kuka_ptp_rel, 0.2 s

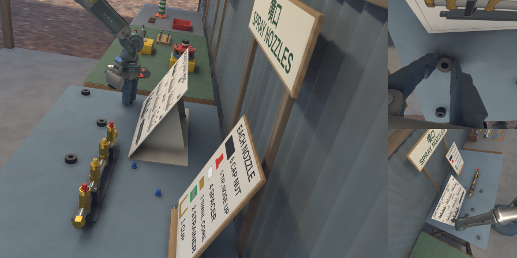R joints -16 83 49 0 48 -131, 718 202 838, 0 0 -100, -54 -84 0, 32. Torso joints 373. Base. Camera 580 -1077 1460, 29 83 -48, 96 -24 16

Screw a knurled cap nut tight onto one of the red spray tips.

PTP_REL {A1 1.25, A2 -4.89, A3 6.84, A4 0.02, A5 -1.97, A6 -1.26}
GRIP(19.8)
